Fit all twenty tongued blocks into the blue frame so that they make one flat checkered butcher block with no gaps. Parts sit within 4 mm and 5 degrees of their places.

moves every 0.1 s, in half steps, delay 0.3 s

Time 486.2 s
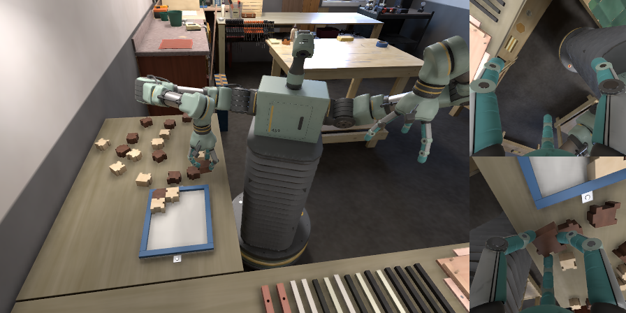C540 R476654423500600500424500564043t500469647i521512646m472517647e422602468 L623603395500600500402500520142t500582647i571459647m429459647e679574425

R498496500500510500500
R496496496500528500500
R493496489500546500500
R489498485500568500500t499514495i491494496
R485498481500582502500
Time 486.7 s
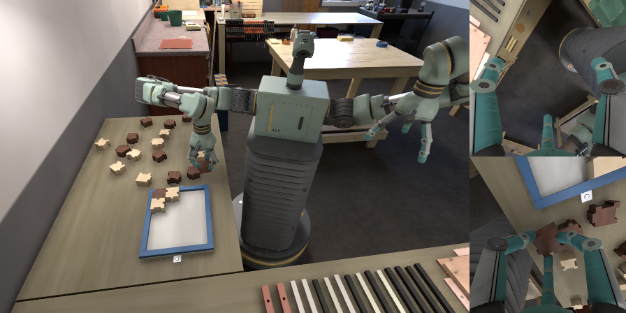C540 R476654423500600500425500566043t500469647i521512646m472517647e422602468 L623603395500600500402500520142t500582647i571459647m429459647e679574425

R485498479498590502500
R485496479498592502500
R485498479498594502500
R483498479500594500500
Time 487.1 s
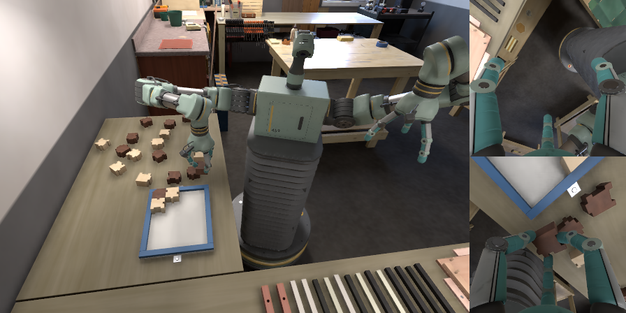C540 R474654420500600500458500591043t500469647i522512646m472517647e422603467 L623603395500600500402500520142t500582647i571459647m429459647e679574425

R483498479500594500500
R484498477498594500500
R485496479498594502500e503502488
R485498479498594502500e505500486
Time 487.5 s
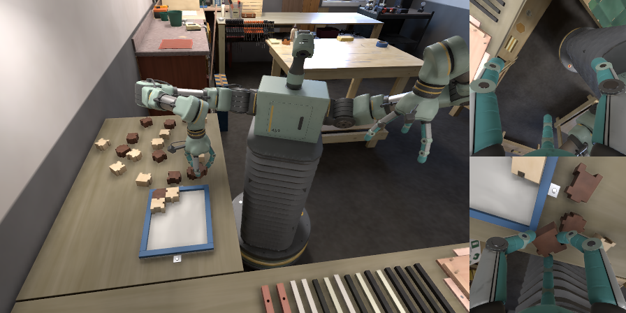C540 R471654416499600500511500599043t500469647i522512646m472517647e422605466 L623603395500600500402500520142t500582647i571459647m429459647e679574425

R485496479498594500500
R486498477498594500500
R483498479498596500500
R483498479498596500500
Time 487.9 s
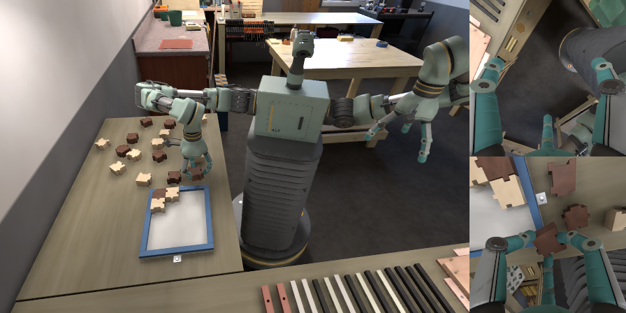C540 R468654412499600499562501578043t500469647i522512646m472517647e422606464 L623603395500600500402500520142t500582647i571459647m429459647e679574425

R483498479498594500500
R485496479498594500500
R485496479498594500500
R485496479498594500500
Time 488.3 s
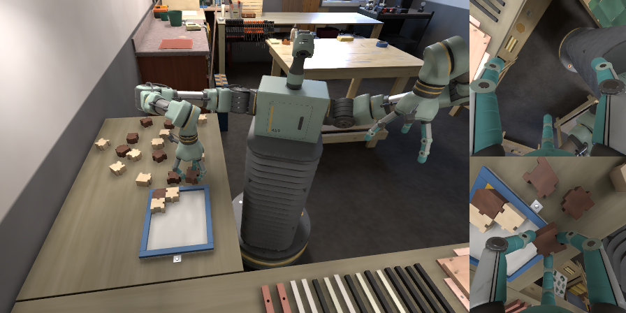C540 R465654408498600499594502533043t500469647i522512646m472517647e422607462 L623603395500600500402500520142t500582647i571459647m429459647e679574425

R484498477498594500500
R483498479498594500500
R485500479498592500500
R487504481498586500500
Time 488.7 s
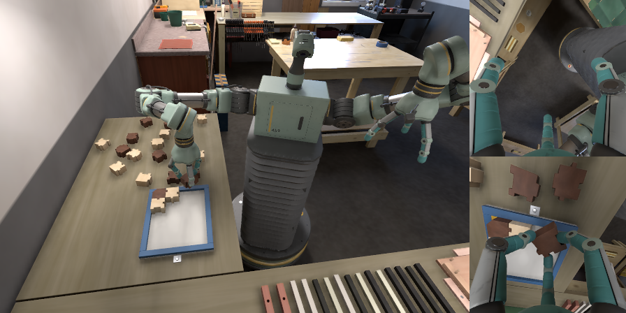C540 R462654404498600499598502478043t500469647i522512646m472517647e423609460 L623603395500600500402500520142t500582647i571459647m429459647e679574425

R489510485498570500500
R491516489498550500500
R494514496498530500500
R498510498
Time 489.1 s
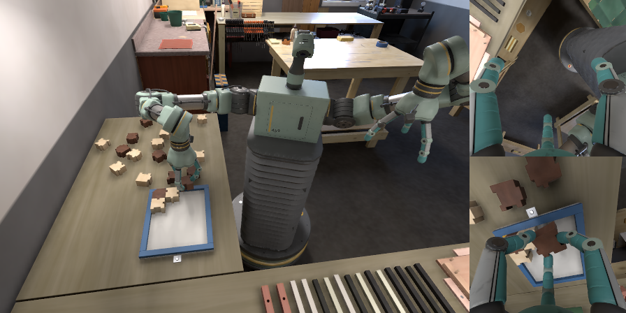C540 R460655400498600499573501432043t500469647i522512646m472517647e423611458 L623603395500600500402500520142t500582647i571459647m429459647e679574425

Rt499515495i492495497m515485493
R502500502
hold
hold
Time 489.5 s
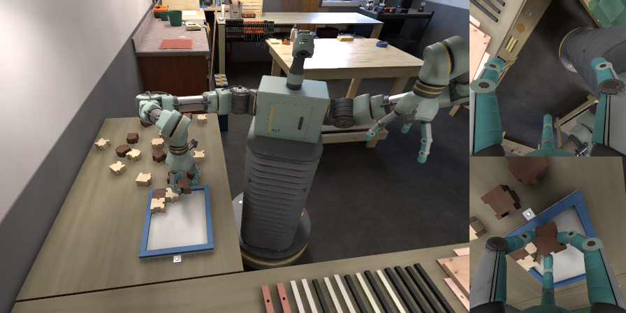C540 R459657399498600499560500420043t500469647i522512646m472517647e423614458 L623603395500600500402500520142t500582647i571459647m429459647e679574425

hold
R500500500502498500500
hold
R502500500
R502500500
hold
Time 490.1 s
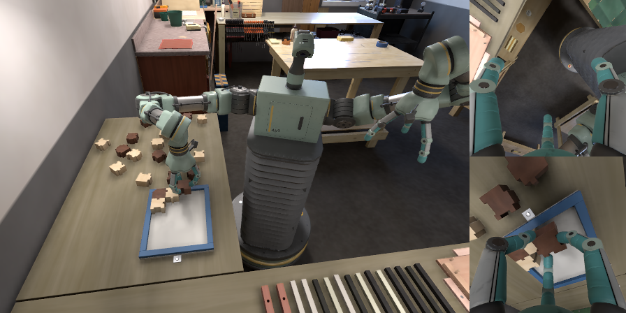C540 R459658399498600499560501420043t500469647i522512646m472517647e423614457 L623603395500600500402500520142t500582647i571459647m429459647e679574425

hold
hold
R500498502500500498500
R500500502
R500502502
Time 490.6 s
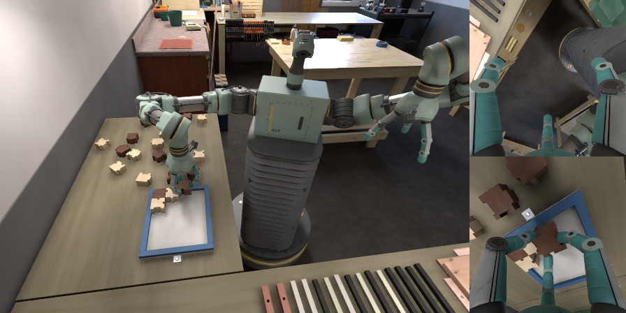C540 R459658399498600500561501420043t500469647i522512646m472517647e423614457 L623603395500600500402500520142t500582647i571459647m429459647e679574425

R500504502
R502506502
R502506502
hold
